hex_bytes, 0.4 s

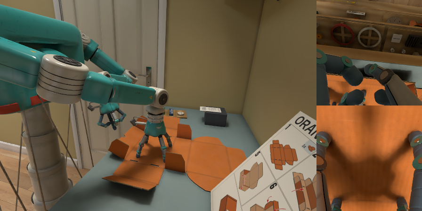R -5 360 553, 0 100 0, 85 0 53, 126, tips 0 -72 123, 73 0 123, 0 74 123, -74 0 122. L -188 319 661, 24 97 -9, -55 21 81, 5, tips 0 0 123, 19 0 91, 0 -19 91, -19 0 91. Base. Camera 373, 1 30 95, 100 -2 0

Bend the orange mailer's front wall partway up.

8397B97FD8077FF7740058008008007F48007FA80080080081080080781A823903800800800F55800800800800800800800800800800800800800800800
